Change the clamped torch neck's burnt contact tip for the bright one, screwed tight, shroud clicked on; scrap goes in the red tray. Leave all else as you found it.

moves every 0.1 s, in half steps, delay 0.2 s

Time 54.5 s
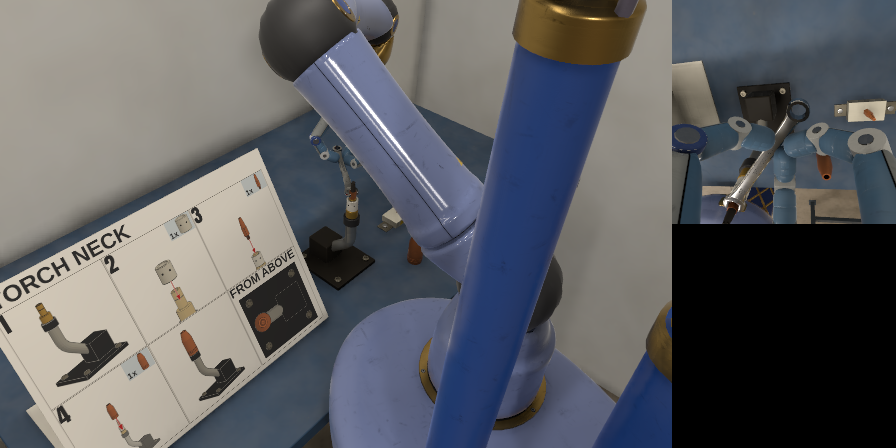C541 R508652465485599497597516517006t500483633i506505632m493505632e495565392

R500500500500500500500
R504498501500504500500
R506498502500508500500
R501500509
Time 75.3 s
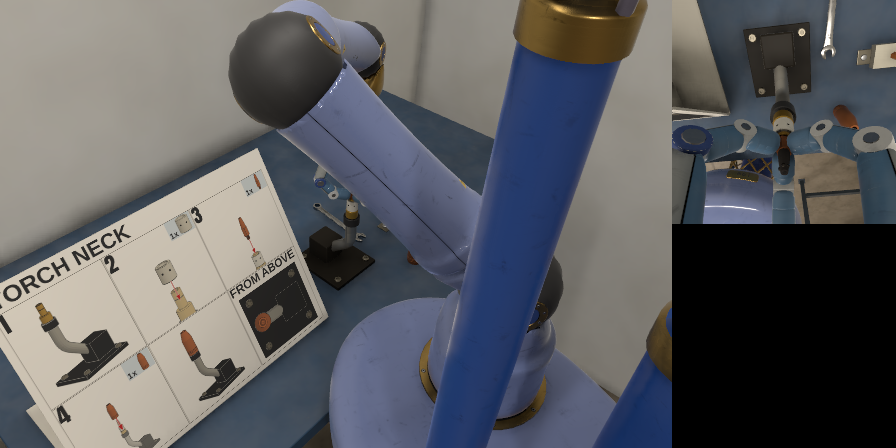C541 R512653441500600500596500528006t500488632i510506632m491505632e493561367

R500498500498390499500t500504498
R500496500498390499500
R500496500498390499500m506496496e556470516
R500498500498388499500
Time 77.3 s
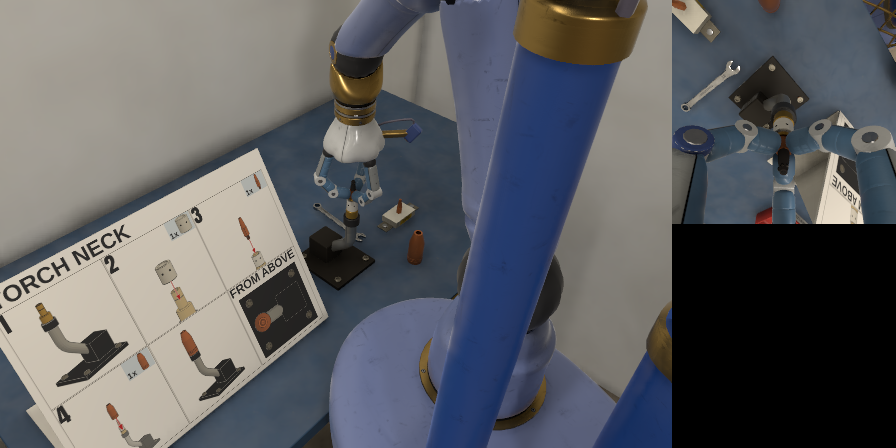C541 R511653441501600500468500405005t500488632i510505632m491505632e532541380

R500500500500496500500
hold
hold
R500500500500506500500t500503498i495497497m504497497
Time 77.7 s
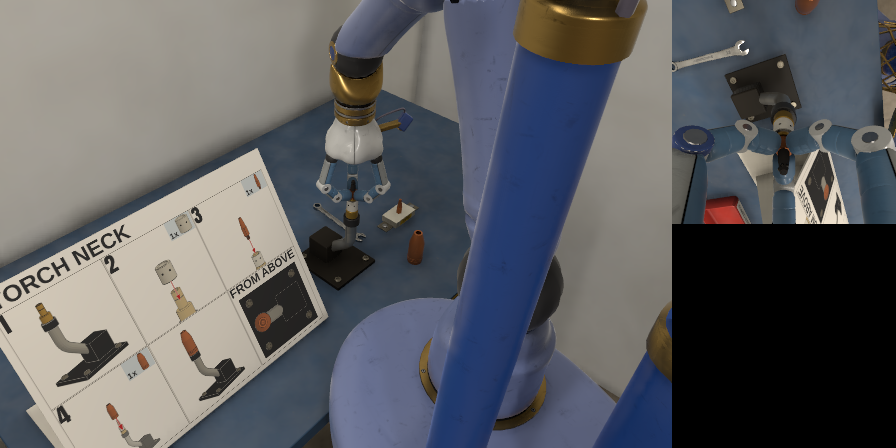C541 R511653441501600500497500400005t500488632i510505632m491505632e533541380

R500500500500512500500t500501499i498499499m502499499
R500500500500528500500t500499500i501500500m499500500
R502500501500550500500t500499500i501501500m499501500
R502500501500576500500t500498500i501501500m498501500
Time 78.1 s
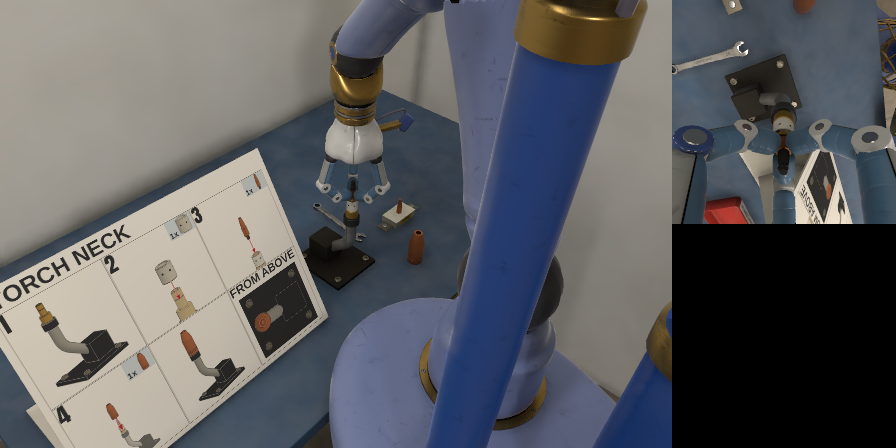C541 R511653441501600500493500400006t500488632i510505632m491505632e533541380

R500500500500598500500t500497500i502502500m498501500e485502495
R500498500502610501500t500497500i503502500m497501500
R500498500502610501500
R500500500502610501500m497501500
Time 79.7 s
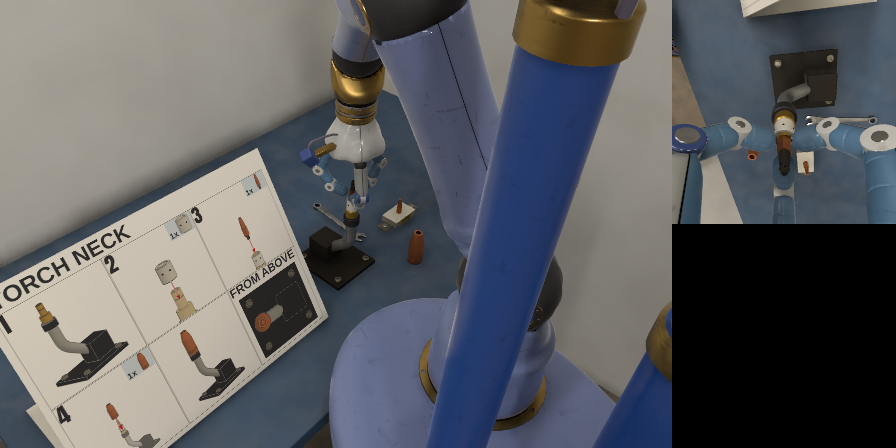C541 R511653441500600500492500600016t500484632i514508633m486508633e515547372

R503500499502610501500
R500500500502610501500
R500500500500610500500
R500500500500610500500e439552493
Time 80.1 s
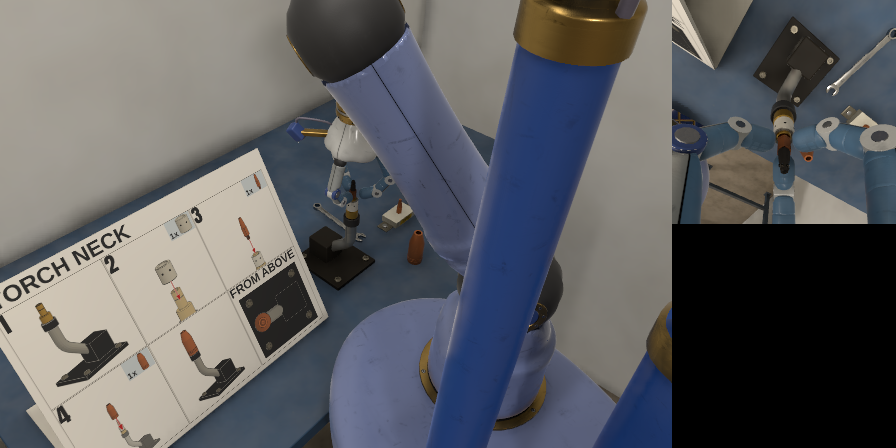C541 R512653441500600501568500574016t500484632i514508633m486508633e502553368

R500500500502610501500
R501500498502610501500
R501502498502604501500
R500502500500566500500
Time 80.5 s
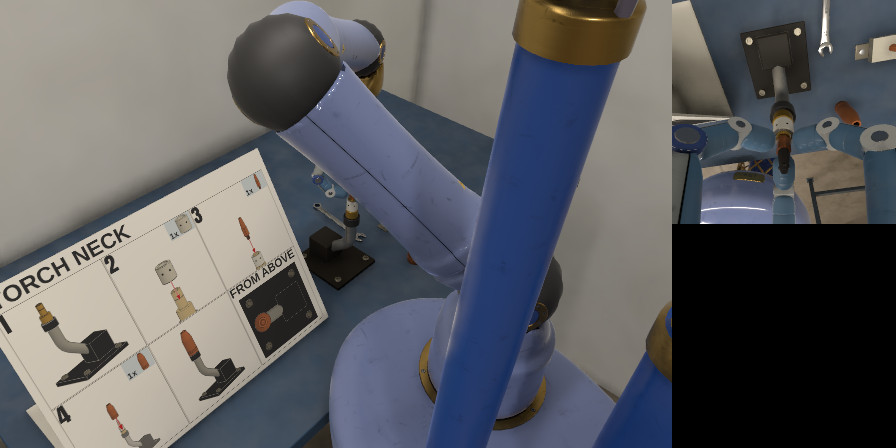C541 R511653441500600501600500501016t500484632i514508633m486508633e490564366

R500500500500524500500
hold
hold
R500500500500496500500t500502500i498498500m503499500
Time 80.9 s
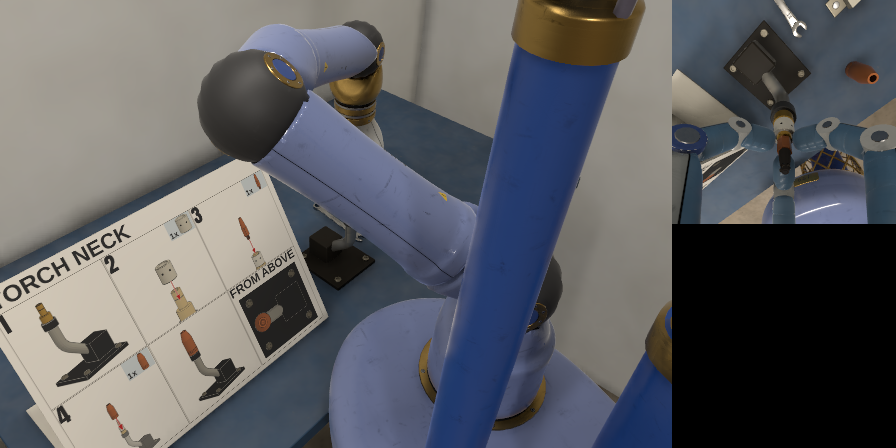C541 R511653441500600501588500453016t500484632i514508633m486508633e484570366

R500500500500488500500t500505500i496497500m505498500
R502500501500470500500i496497500m504497500e508490502
R500500500498450499500t500504501i496497500m504497500
R500498500498426499500t500499500i499500500m504497500
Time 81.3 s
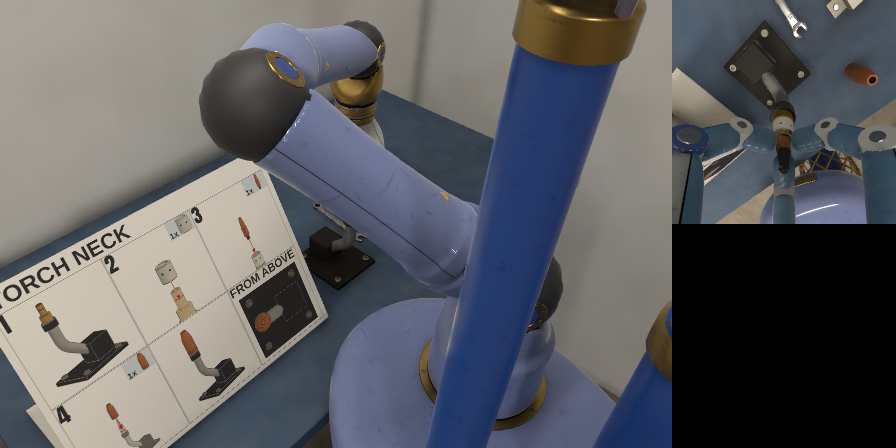C541 R511653441500600501591500459010t500487632i512507633m489507633e485569366

R500498500498402499500t500501499i498499498m502499498
R500500500497390501500t500503497i495497496m504498496
R499500502499390502500t500506496i493495494m506497494e552454508
R500498500500390500500i493494494m507497495
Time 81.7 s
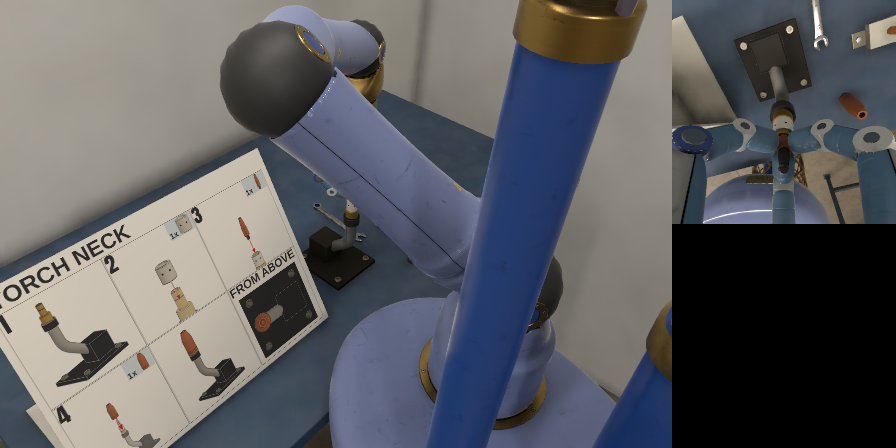C541 R512653441500600500600500508008t500487633i511507633m490505634e491563366

R500498500500390500500i494494495
R500498500498390499500
R500498500498390499500
R498498499498388499500e556470516
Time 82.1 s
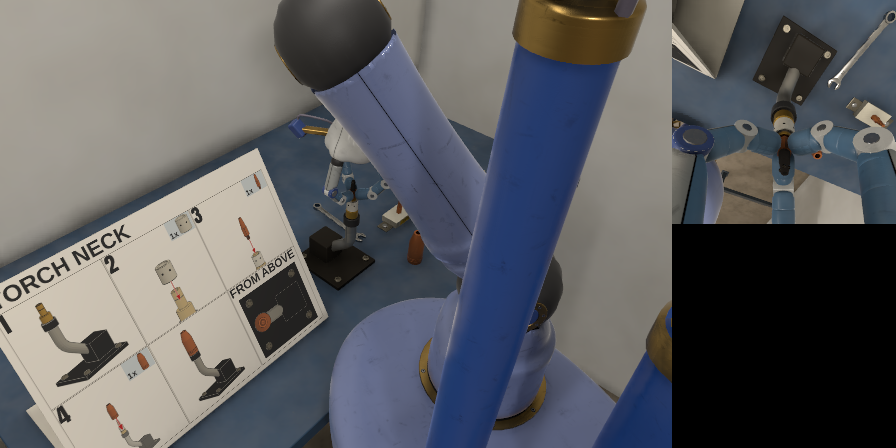C541 R512653441499600500563500578006t500488632i509507632m490505632e503553369

R500498500500390500500
R500498500500388500500
R500498500498388499500e541484515
R501498498498392499500
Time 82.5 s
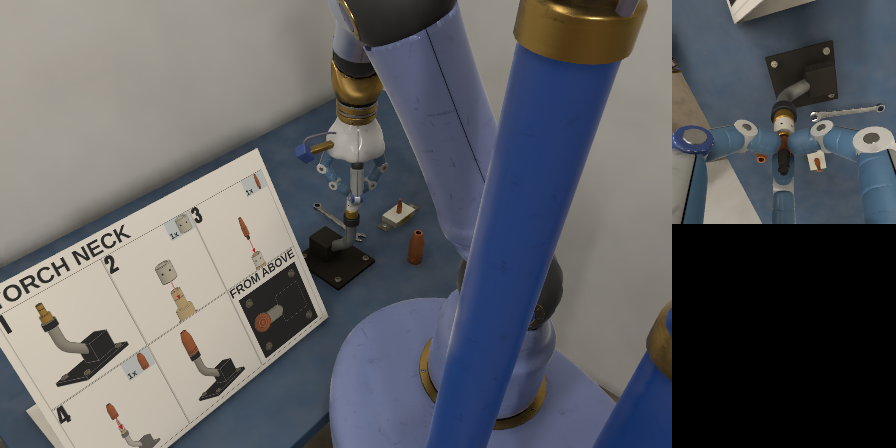C541 R512653441500600500486500599006t500488632i510507632m491505632e515546373

R499498497498390499500
R501498498498388499500
R501498498498390499500e520494509
R501498498498390499500i494493495m507498496
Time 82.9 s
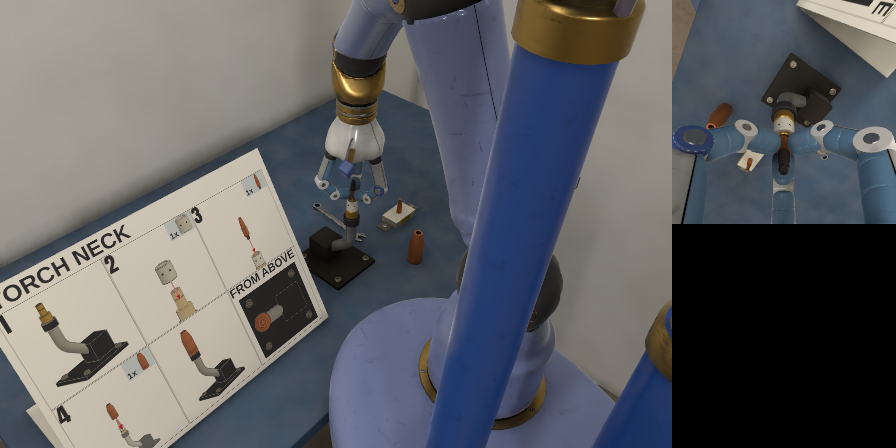C541 R511653441500600500412500548006t500488632i510507632m490505632e526543377

R501500498498390499500
R501500498500390500500
R501498498500388500500
R501498498498388499500e510498503
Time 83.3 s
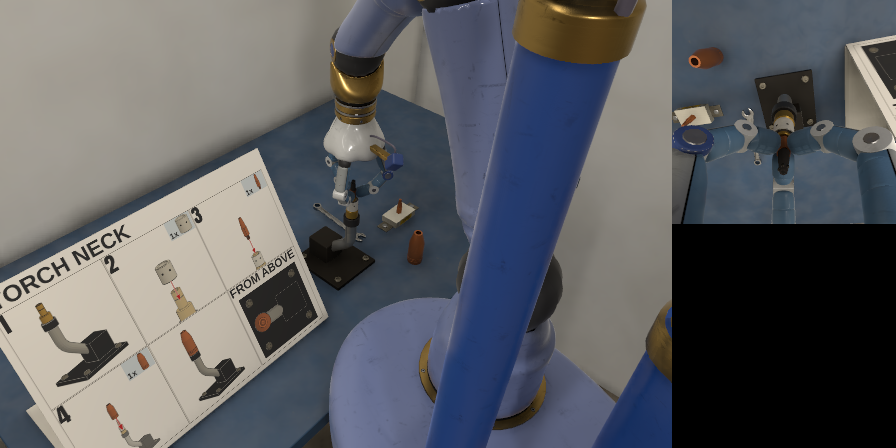C541 R511653441500600499402500478006t500488632i510506632m491505632e528542378

R502500501498390499500
R502500501500390500500
R502500501500398500500
R502500501498434499500
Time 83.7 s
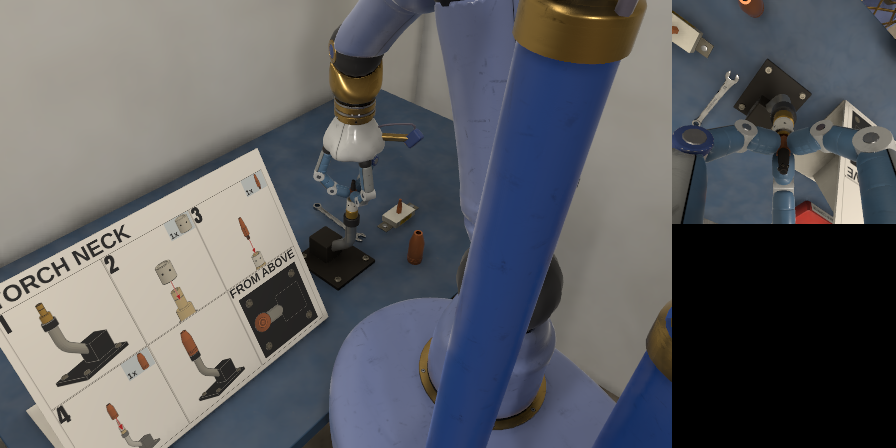C541 R511653441501600499450500413006t500488632i510506632m491505632e531542379

hold
Ri495492495m507499496
hold
Rt500503498i496494496m505499497
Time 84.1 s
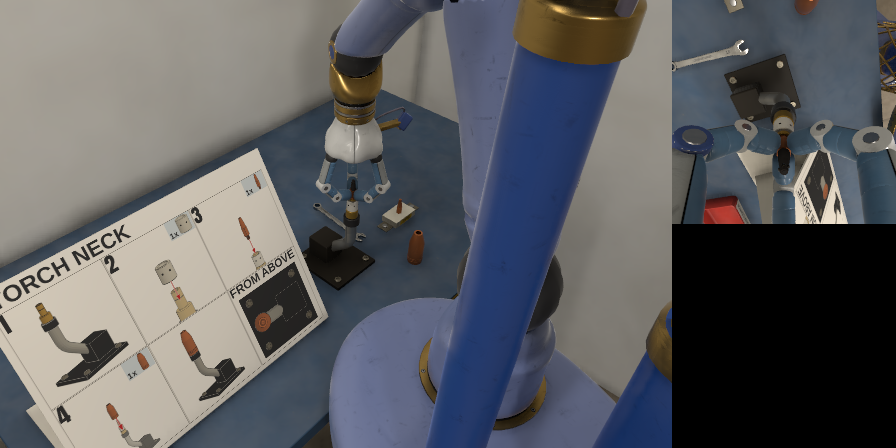C541 R511653441501600500497500400006t500488632i510506632m491505632e533541380

R502500501500506500500t500501499i498498499m502499499
R502500501500512500500t500499500i500501500m499500500
R502500501502530501500t500499500i501501500m499500500
R502500501502550501500t500498500i501501500m498500500
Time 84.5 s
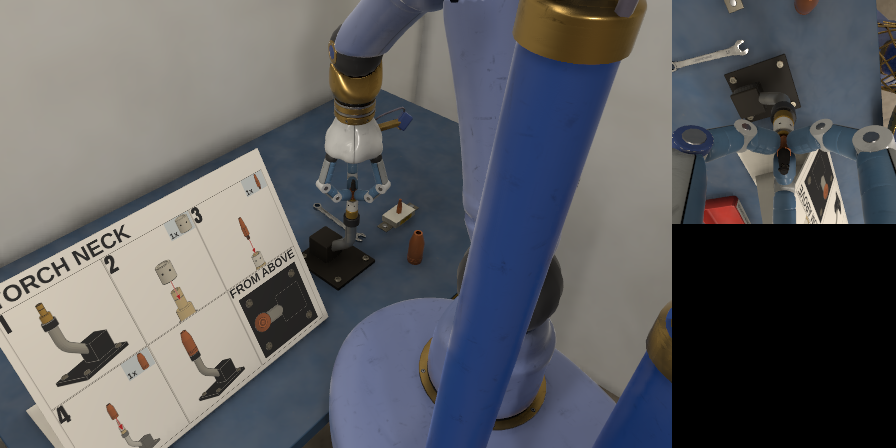C541 R511653441501600500495500400007t500487632i510506633m491506632e533541380

R500500500500576500500t500497500i502501500m498501500e487502494
R500500500500598500500i502502500m498501500
R498500499502610501500t500499500
R500498500502612501500i502501500m498501500
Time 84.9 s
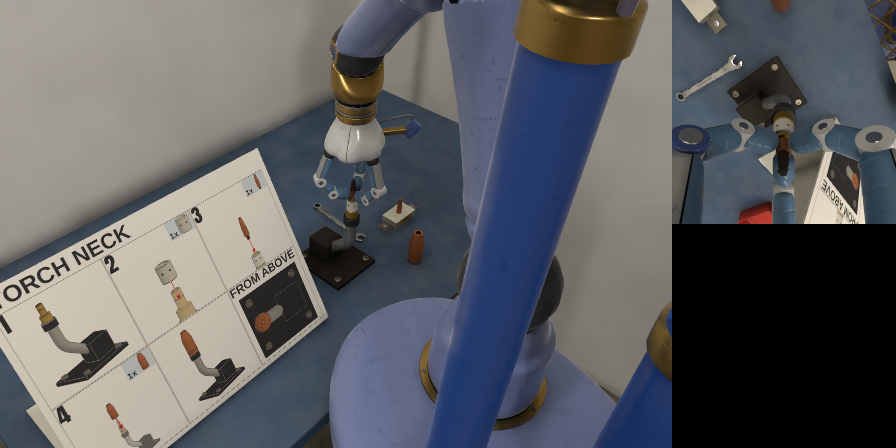C541 R512653441501600500461500408011t500485632i511507633m488506633e532541379

R502498501500610500500
R500500500500612500500e479504493
R500500500502610501500t500499500
R500500500502610501500
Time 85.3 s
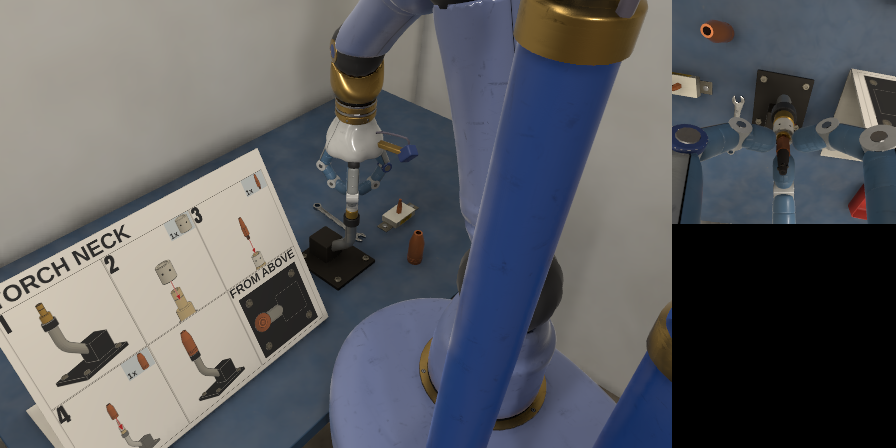C541 R512652441500600500406500465015t500484632i514508633m486508633e530542378

R500500500502610501500e476506490
R500498500502610501500
R500498500500610500500
R502500501500612500500e463512486
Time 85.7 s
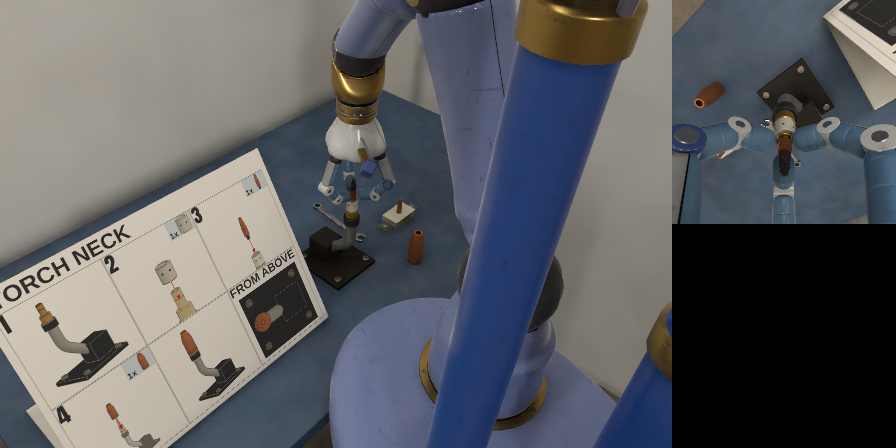C541 R512653441500600500411500545016t500483632i514508633m486508633e525543376

R500500500502612501500
R500500500502610501500e452518480
R502500501502610501500
R500500500502610501500
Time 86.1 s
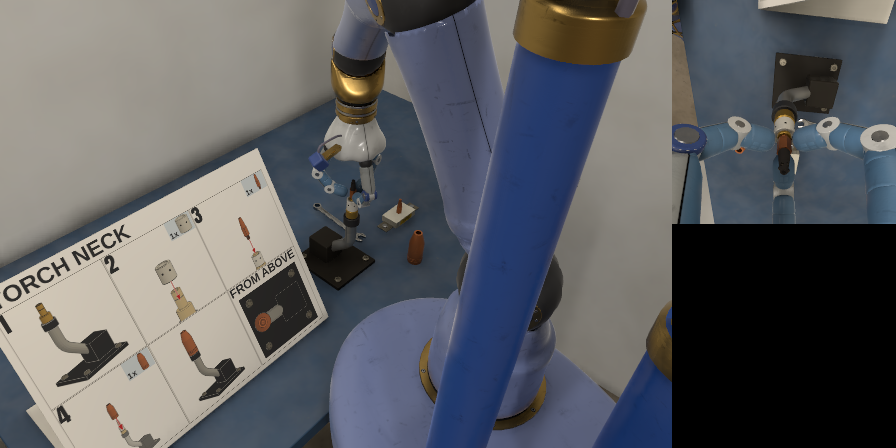C541 R511653441500600500472500596016t500483632i514508633m486508633e518545373

R500500500502610501500e441532481
R500500500502610501500
R500500500502608501500
R503500499500610500500e439546488
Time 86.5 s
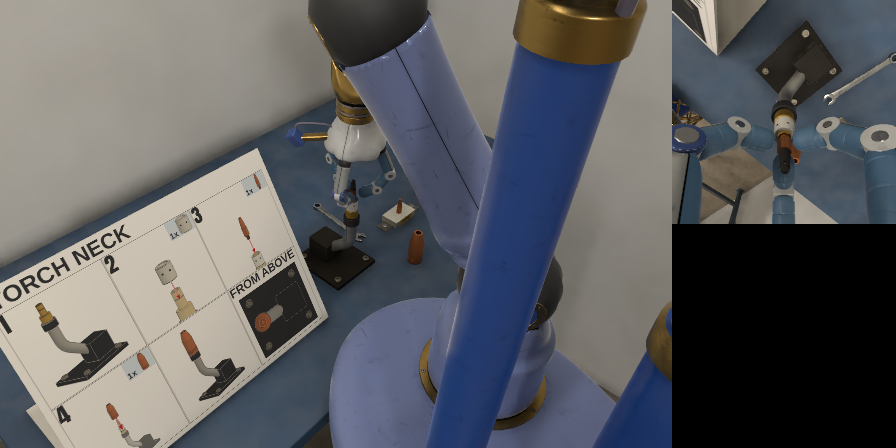C541 R512653441500600500552500585016t500483632i514508633m486508633e506551369

R501500498500612500500
R498502499502610501500
R500500500502610501500
R502500501502602501500e454552500
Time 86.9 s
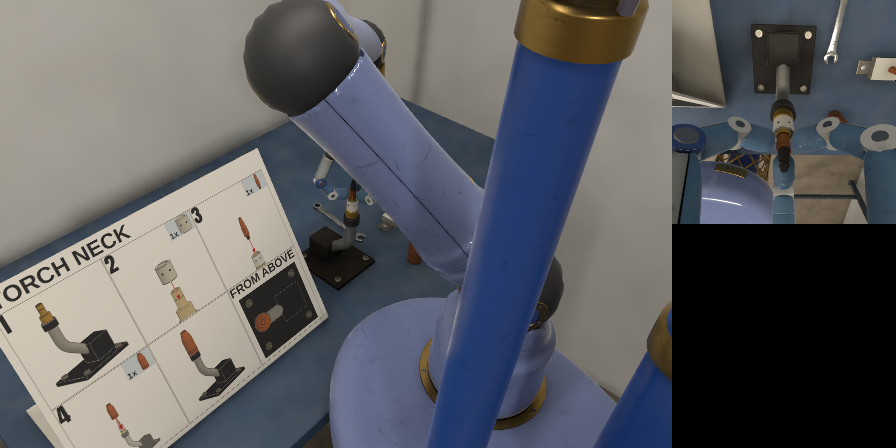C541 R512652440500600500598500521016t500483632i514508633m486508633e493560367

R502500501500564500500
R500500500500524500500
hold
hold
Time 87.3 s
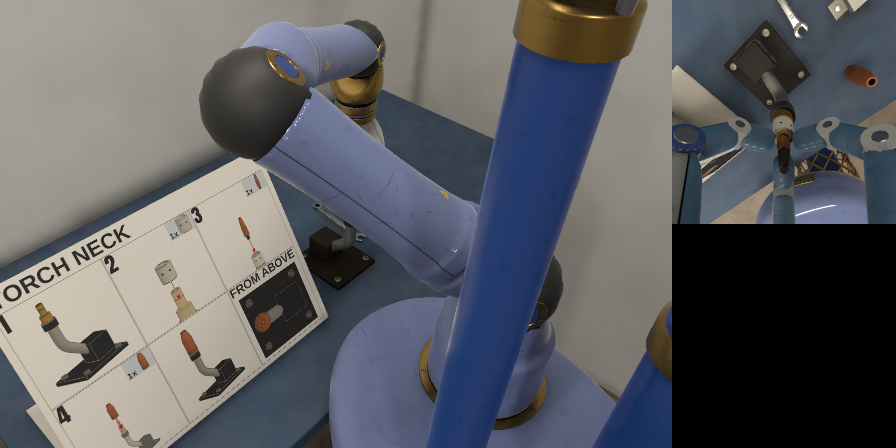C541 R511653441500600500589500454016t500483632i514508633m486508633e484570366

R500500500500494500500t500503501i498498500m503499500
R500500500500486500500t500505501i496497500m505498500
R500500500500470500500t500505500i496497500
R500500500498452499500t500505500i495497500m505497500
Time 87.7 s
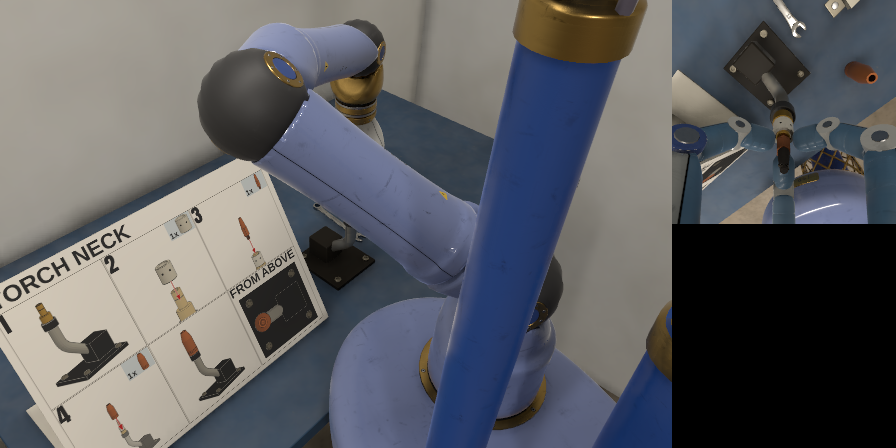C541 R511652441500600501589500455014t500485633i513508633m487507633e485569366

R500500500498424499500t500501499i499500499m501499499
R502500501498402499500t500502498i496498497m503498497
R502500501500392500500t500504497i494496495m506497495e549454503
R500498500500390500500t500505497i493495495m507497495
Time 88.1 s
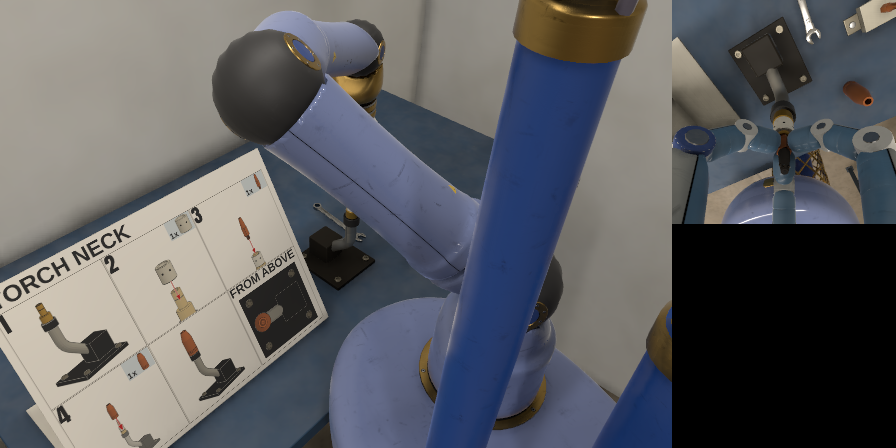C541 R511653441500600500600500498007t500488633i510506633m490506633e492562367

R500496500498390499500t500505497
R500498500498390499500
R500498500498388499500e560460515
R500496500498388499500
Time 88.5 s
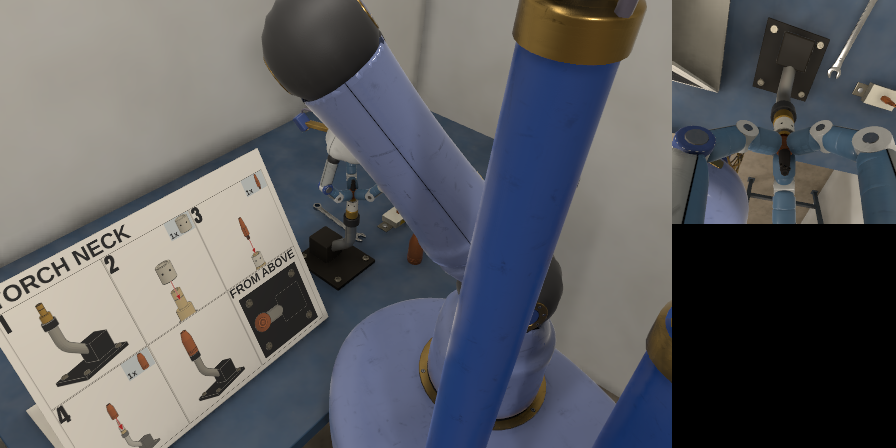C541 R512653441500600500577500563005t500489632i509506632m491505632e500555368

R500498500498390499500i495495495e556472516
R500498500499390502500
R500498500497390501500
R500498500498392499500e539484515
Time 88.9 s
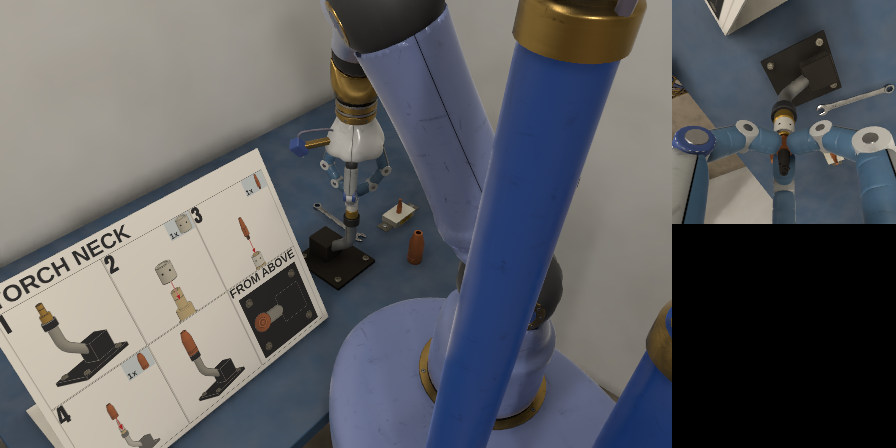C541 R512653441500600500506500600005t500489632i509506632m491505632e513547372

R500498500498390499500
R501498498500388500500
R501498498500390500500e527492509
R501498498498390499500
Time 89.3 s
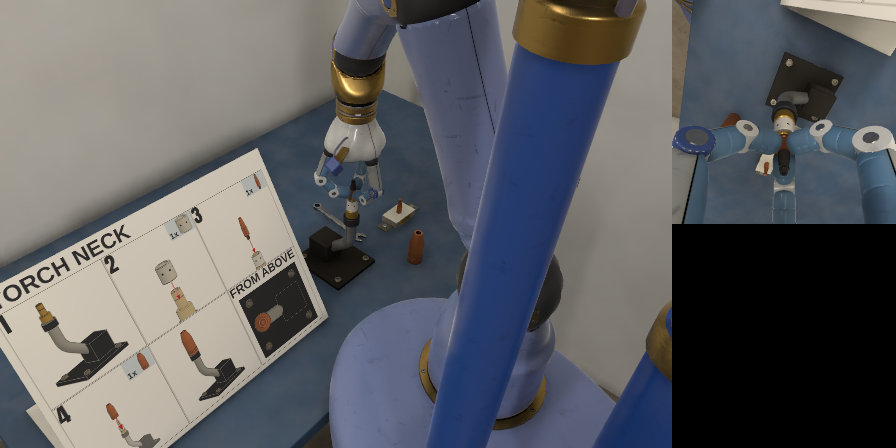C541 R512653441500600499431500572005t500489632i510506632m491505632e523544376

R500498500498390499500
R501498498498388499500
R501498498500390500500
R501498498500390500500e511498504
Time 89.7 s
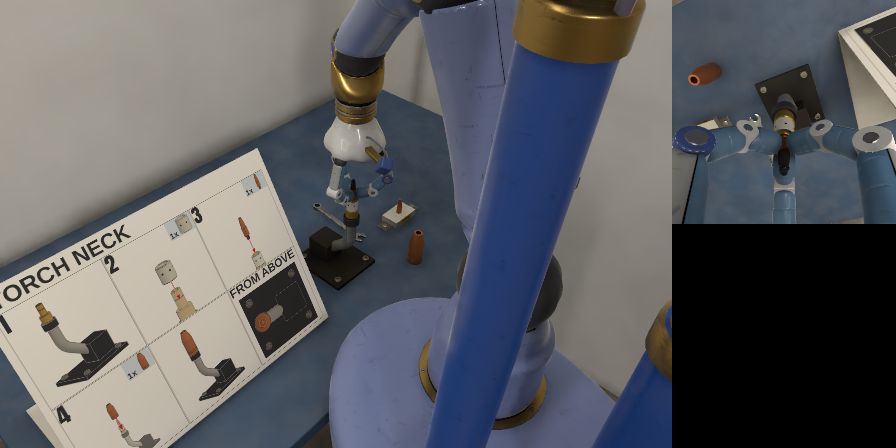C541 R511653441500600499400500498005t500489632i510506632m491505632e528542378

R501498498498392499500
R501500498498390499500
R502500501498390499500
R500500500500396500500
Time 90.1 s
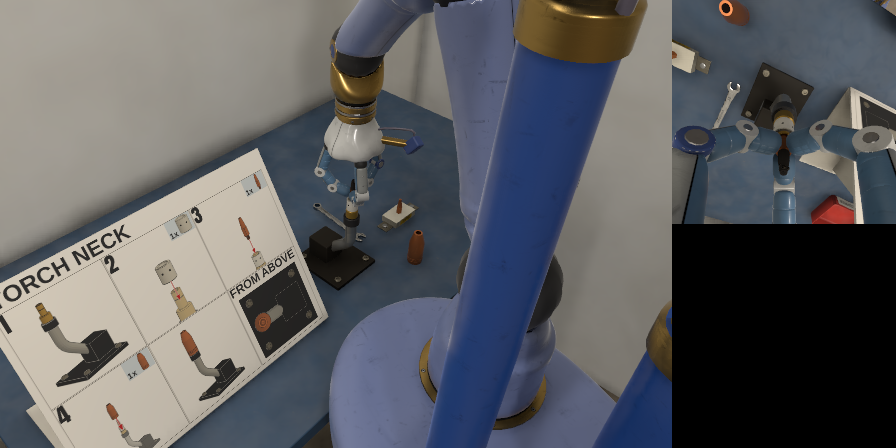C541 R511652441500600500433500426005t500489632i510505632m491505632e531541379

R500500500500434500500
R503498499500476500500
R500496500
R500494500
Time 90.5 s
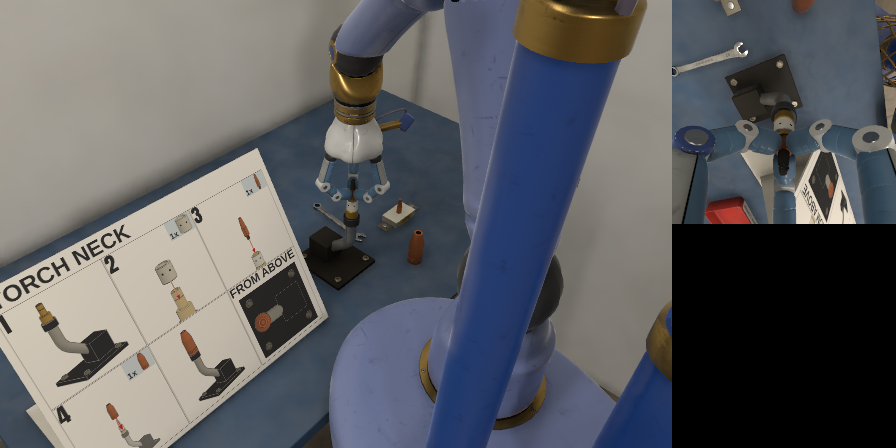C541 R511653441501600500495500400005t500489632i510505632m492505632e533541380

hold
hold
hold
R499480502
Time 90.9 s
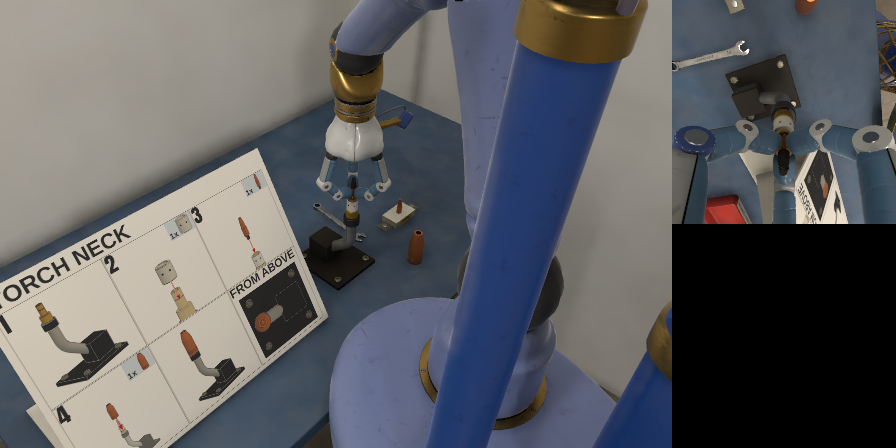C541 R512652441501600500497500400005t500489632i510505632m492505632e534541380

R494464504
R476472515500498500500
R451488535500496500500e455514517
R424500553500494500500
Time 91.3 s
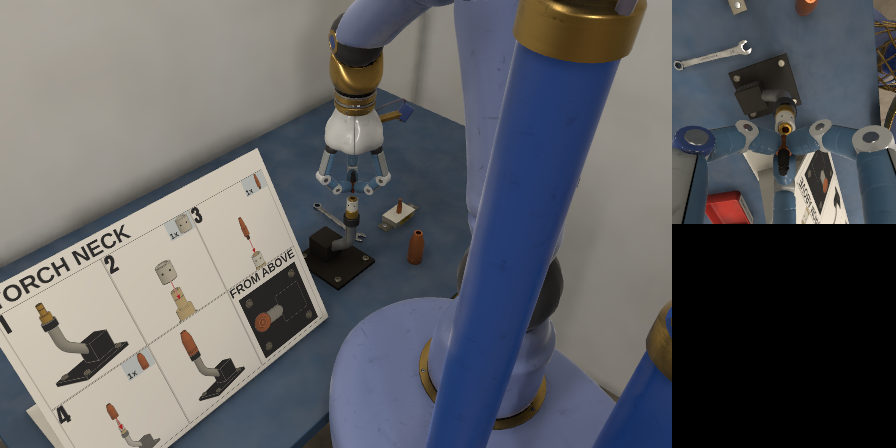C541 R511647441500600500497500400005t500489632i510505632m492505632e535541379

R404508563500494500500
R395514565499494502500
R386516560499496502500
R380520541501500503500e421558537
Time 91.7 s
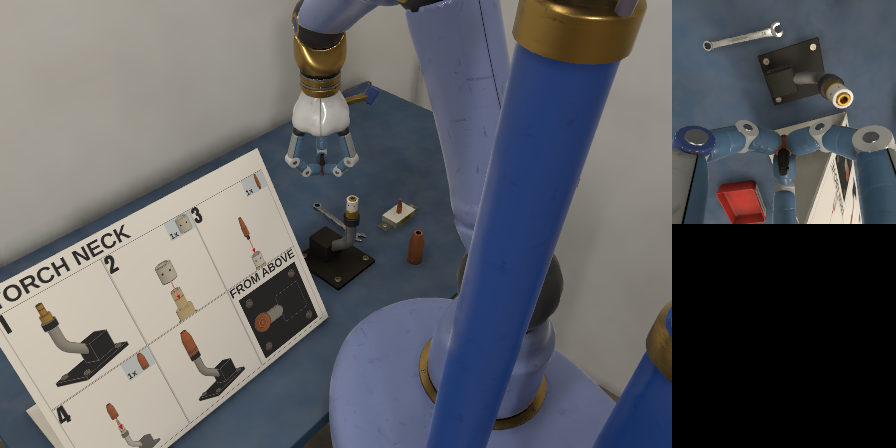C541 R496647451501600500500500400005t500489632i510505632m492505632e522546385

R377526517501506503500
R375532491501510503500
R378534473501514503500t500504496i495496496m505497497
R383536458501516503500
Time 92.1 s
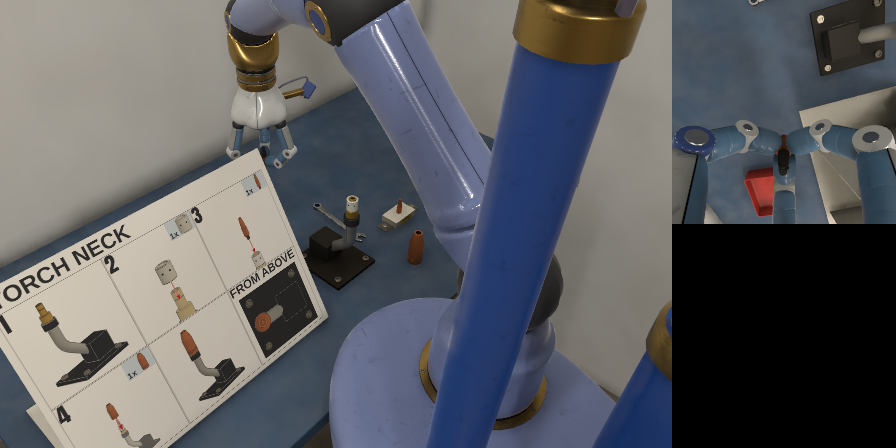C541 R468652460501600499499499400005t500489632i510505632m492505632e502561394

R387536447502518501500e442546477
R391538441502520501500e442548471
R392538438501520503500e445552474
R392538438501520503500e450558478
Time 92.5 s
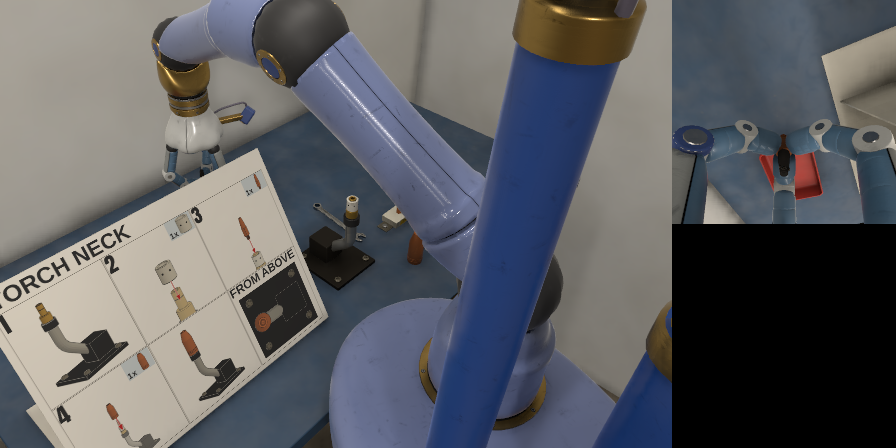C541 R446658452501600499489500401005t500489631i510505632m492505632e492569393

R394540438501520503500e451566482
R404548446499518502500e456572488
R419558453499516502500
R449558471
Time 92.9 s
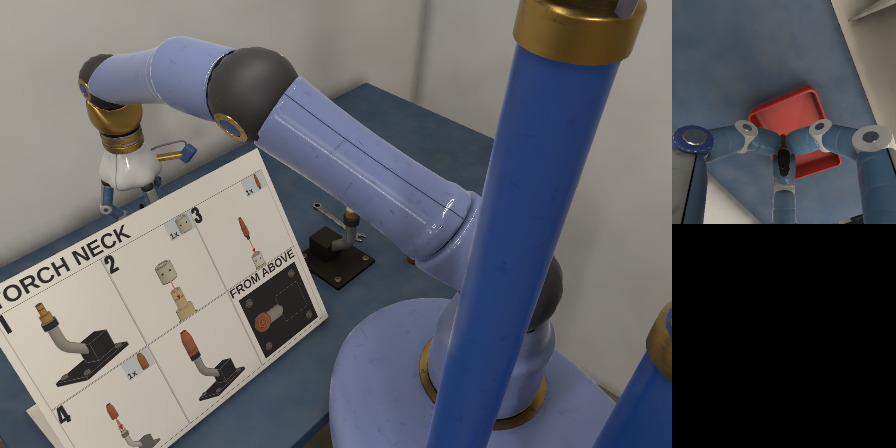C541 R423666439501600500475500403005t500489631i510505632m492505632e481582388

R475550486501504503500
R492528498
R500510500
R502500501499500502500
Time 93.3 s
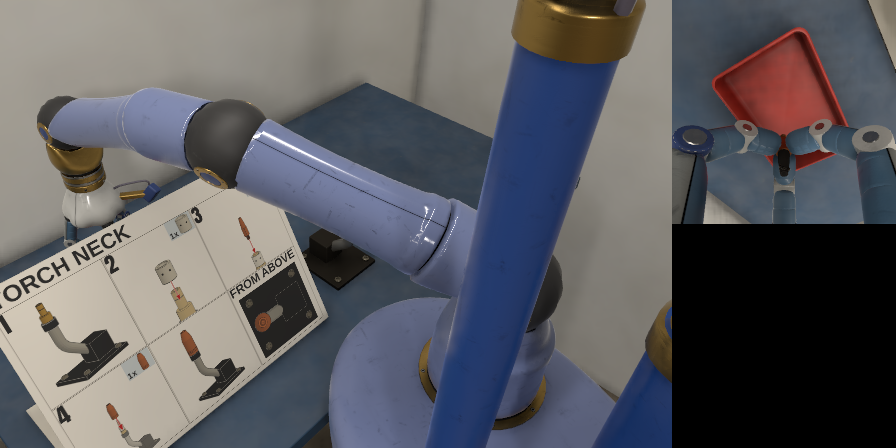C541 R411678432502600500468501405005t500489631i510505632m492505632e474595387

hold
hold
hold
hold
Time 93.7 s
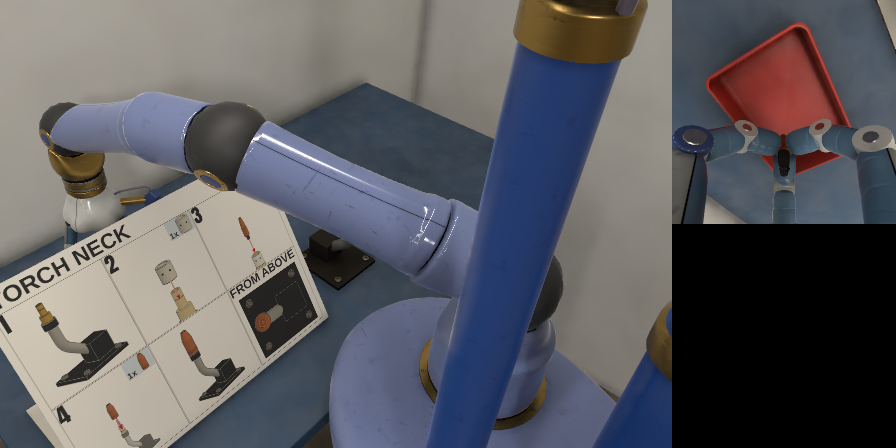C541 R411679432500600500468500405005t500489631i510505632m492505632e474595387

R501500503
hold
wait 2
R501514503
R503528505
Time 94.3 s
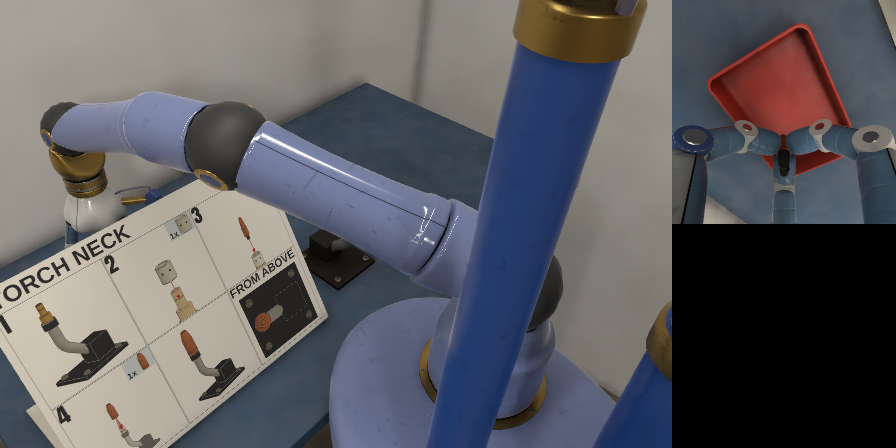C541 R411679433500600500468500405005t500489631i510505632m492505632e474595387

R501534503
R500530500
R500528500
R502524501
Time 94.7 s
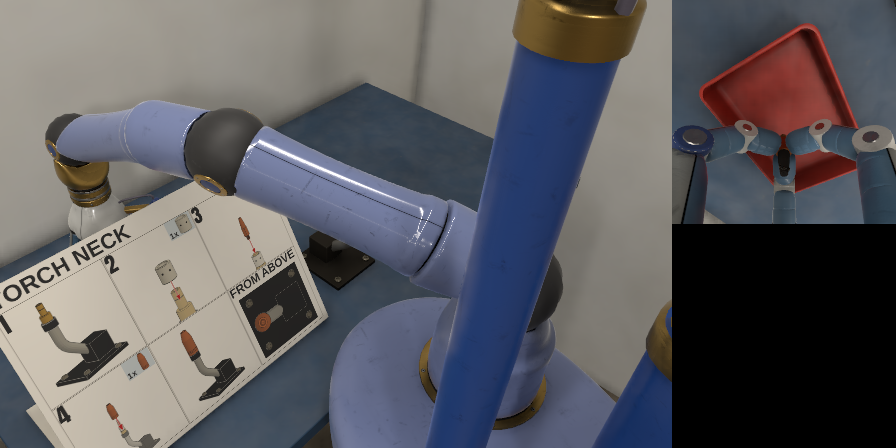C541 R411685433501600500468500405005t500489631i510505632m492505632e474597388

R500514500
hold
hold
hold
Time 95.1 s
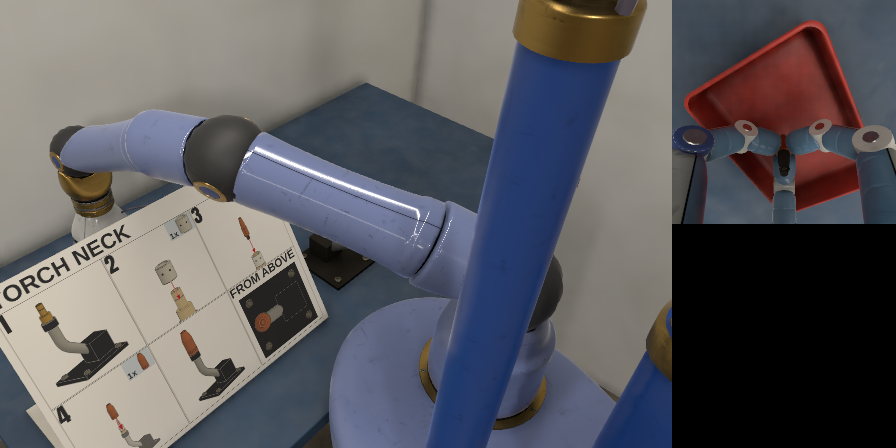C541 R411689433501600500468500405005t500489631i510505632m492505632e473600389

Rt500502499i497498498m502498499
Rt500501500i499500500m501500500
Rt500499500i501500500m499501500
Rt500498500i501501500m499501500
Rt500498499i502501499m498501499
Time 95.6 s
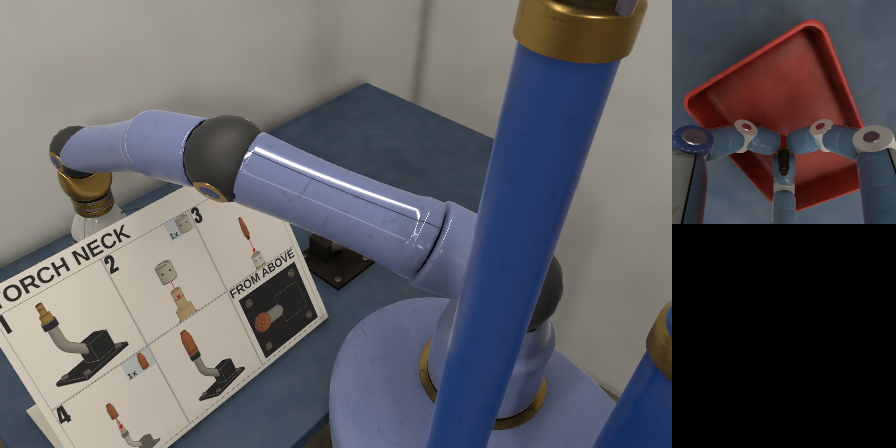C541 R411689433501600500468500405006t500488632i510505632m491505632e473600389

Rt500497499i502501499m497501499
Rt500496500i503502500m497502500
Ri503502501m496502501
hold
